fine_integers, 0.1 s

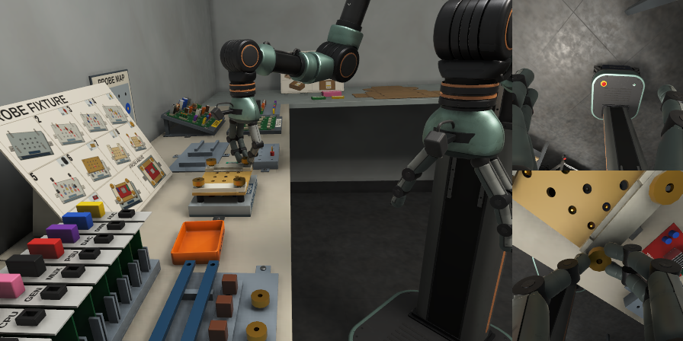R 470 -302 84, 0 0 -100, 1 -100 0, 14, tips 0 -16 144, 12 15 146, -12 15 146. L 484 183 114, 0 0 -100, 0 -100 0, 126, tips 0 75 145, 12 -74 147, -12 -74 147. Base. Camera 941 367 348, -56 -75 -35, -79 61 -5
47002,-30197,8371,31386,145,-3,1390,0,-1616,14429,1151,1483,14569,-1152,1486,14596,48413,18280,11413,-31414,3,32,12610,0,7515,14544,1152,-7409,14653,-1151,-7409,14653,0,0,0

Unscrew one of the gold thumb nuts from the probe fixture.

46976,-30212,8450,30379,7965,-18,0,0,336,13579,1151,7,13977,-1151,-119,13943,48397,18277,11412,-31420,3,15,12610,0,7515,14544,1151,-7410,14652,-1151,-7410,14652,1,-9,3
